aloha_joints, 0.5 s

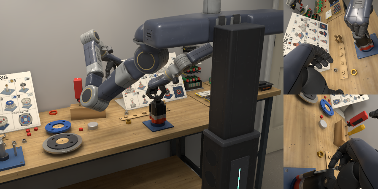R joints 26 82 -112 112 32 -46 49, 417 32 159, 23 -1 -97, 49 86 10, 0, tips 18 37 106, 19 52 108, 7 44 67, -10 42 59, -21 40 54. L joints 42 55 -40 88 74 -104 -45, 496 204 275, 1 -1 -100, -32 95 -1, 62, tips 15 -8 124, 21 -85 126, 4 -85 125, -12 -86 122, -28 -88 109. Torso joints 669. Base. Camera -891 692 743, 85 -39 -36, -42 -91 -2
[0.730, 0.968, -0.695, 1.533, 1.296, -1.808, -0.783, 0.64, 0.015, -0.008, 0.124, 0.021, -0.085, 0.126, 0.004, -0.085, 0.125, -0.012, -0.086, 0.122, -0.028, -0.088, 0.109, 0.462, 1.432, -1.957, 1.952, 0.554, -0.795, 0.848, 0.00, 0.018, 0.037, 0.106, 0.019, 0.052, 0.108, 0.007, 0.044, 0.067, -0.010, 0.042, 0.059, -0.021, 0.040, 0.054, 0.669, 0.000, 0.000, 0.000]

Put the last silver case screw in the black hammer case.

[0.729, 0.968, -0.695, 1.533, 1.297, -1.808, -0.782, 0.65, 0.015, -0.008, 0.124, 0.021, -0.085, 0.126, 0.004, -0.085, 0.125, -0.012, -0.086, 0.122, -0.028, -0.089, 0.109, 0.432, 1.377, -1.984, 1.943, 0.457, -0.855, 0.869, 0.00, 0.018, 0.040, 0.105, 0.020, 0.050, 0.106, 0.007, 0.044, 0.066, -0.010, 0.042, 0.059, -0.021, 0.040, 0.054, 0.669, 0.000, 0.000, 0.000]
